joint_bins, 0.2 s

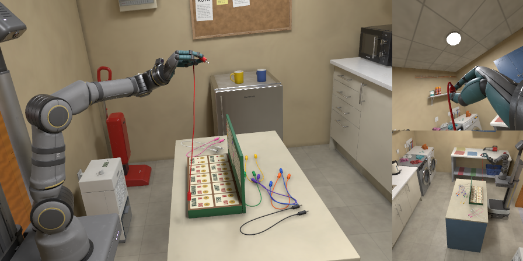R joints -16 5 34 94 62 -81 -25, 497 207 590, 100 3 -3, 4 -73 68, 2, tips 13 29 104, 13 50 105, 6 38 53. Torso joints 542. Base. Camera 471 -775 756, -1 93 -37, 100 -3 -9

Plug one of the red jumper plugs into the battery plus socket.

128 128 128 128 128 128 128 0 128 128 128 128 128 128 128 128 128 128 130 155 128
